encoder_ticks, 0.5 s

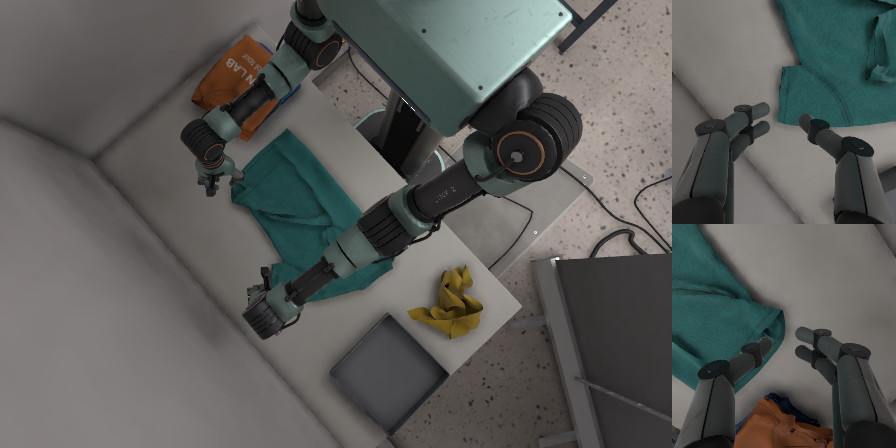R joints 0 -5 93 1 -84 42, 466 -189 117, 16 11 -98, 74 -67 4, 25, tips 0 -21 146, 12 21 146, -12 20 146. L joints 32 -9 47 4 -83 -35, 560 102 112, -8 -18 -98, -78 62 -5, 31, tips 0 24 146, 12 -24 147, -12 -24 147. Torso joints 933. Base. Camera 415 177 1322, -7 -7 -99, -74 68 0
2052,1988,3105,2059,1095,2522,25,0,-21,146,12,21,146,-12,20,146,2414,1948,2587,2091,1106,1655,31,0,24,146,12,-24,147,-12,-24,147,933,0,0,2048

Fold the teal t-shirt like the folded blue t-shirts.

2052,1989,3103,2060,1098,2522,25,0,-22,146,12,21,146,-12,20,147,2416,1949,2579,2091,1112,1655,31,0,25,146,12,-23,147,-12,-23,147,882,0,0,2048
